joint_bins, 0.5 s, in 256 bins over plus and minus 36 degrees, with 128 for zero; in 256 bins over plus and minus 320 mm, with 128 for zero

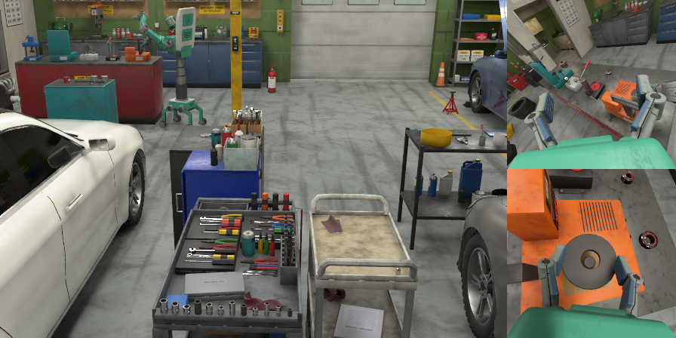R joints 85 16 105 84 45 80 61, 693 -56 593, 70 6 -71, 9 -100 0, 76. L joints 146 46 80 99 -92 -52 -148, 550 200 1014, 89 -38 -26, -44 -88 -19, 116. Torso joints 346. Base. Camera -4410 6648 1643, 42 -85 -33, -90 -44 0

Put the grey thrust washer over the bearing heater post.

118 130 121 131 119 120 135 148 128 128 128 128 128 128 128 255 128 128 128 128
